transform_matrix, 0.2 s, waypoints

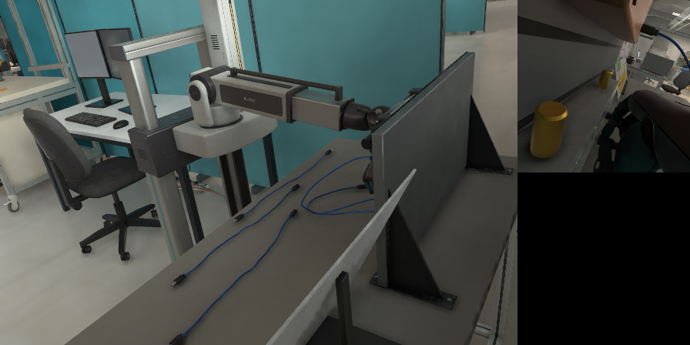R 778 -73 61, 43 -17 -89, 16 -95 26, 0, tips 14 37 104, 20 57 104, 7 32 69, -8 29 63, -18 31 56. Base. Camera 1226 -866 592, -69 59 -42, 69 71 -15
matrix: 0.890 0.164 0.426 0.778 0.255 -0.952 -0.167 -0.073 0.378 0.257 -0.889 0.061; gripper: 0.000; thumb: 0.014 0.037 0.104; index: 0.020 0.057 0.104; middle: 0.007 0.032 0.069; ring: -0.008 0.029 0.063; little: -0.018 0.031 0.056
base: 0.000 0.000 0.000

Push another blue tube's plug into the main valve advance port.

matrix: 0.889 0.167 0.426 0.785 0.258 -0.952 -0.166 -0.071 0.378 0.257 -0.889 0.060; thumb: 0.019 0.057 0.088; index: 0.024 0.036 0.086; middle: 0.007 0.033 0.069; little: -0.017 0.031 0.056
